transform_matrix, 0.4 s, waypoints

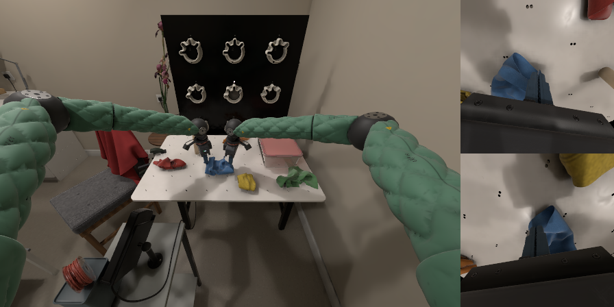R 861 27 53, 2 8 -100, -98 21 0, 1. L 866 164 53, 4 -8 -100, 92 39 0, 2. Base. Head 2 36. Camera 154 5 637, 80 3 -60, 4 -100 0
right matrix: -0.210 -0.978 0.018 0.861 -0.974 0.211 0.084 0.027 -0.086 0.000 -0.996 0.053; gripper: 0.001
left matrix: -0.386 0.922 0.036 0.866 0.918 0.388 -0.082 0.164 -0.090 0.002 -0.996 0.053; gripper: 0.002
base: 0.000 0.000 0.000
head: 0.035 0.630

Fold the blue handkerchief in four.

right matrix: -0.184 -0.983 0.014 0.862 -0.979 0.185 0.083 0.025 -0.085 0.001 -0.996 0.063; gripper: 0.000
left matrix: -0.358 0.933 0.024 0.866 0.929 0.359 -0.085 0.165 -0.088 -0.008 -0.996 0.063; gripper: 0.003
head: 0.034 0.628
